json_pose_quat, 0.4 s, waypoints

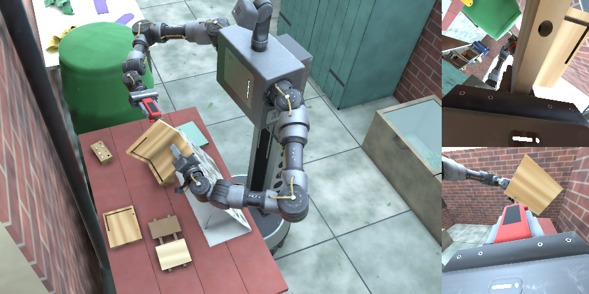R 483 -66 392, 0 100 0, 98 0 19, 42. L 486 144 390, 1 -100 0, 58 1 81, 15. Base. Camera 885 1091 1576, -35 -56 -75, -87 50 4
{"right": {"position": [0.483, -0.066, 0.392], "rotation": [0.449, -0.452, -0.544, -0.545], "gripper": 0.042}, "left": {"position": [0.486, 0.144, 0.390], "rotation": [0.676, 0.671, 0.218, -0.213], "gripper": 0.015}, "base": [0.000, 0.000, 0.000]}

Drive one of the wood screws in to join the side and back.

{"right": {"position": [0.480, -0.051, 0.395], "rotation": [0.455, -0.450, -0.542, -0.545], "gripper": 0.032}, "left": {"position": [0.483, 0.131, 0.391], "rotation": [0.677, 0.672, 0.211, -0.212], "gripper": 0.000}}
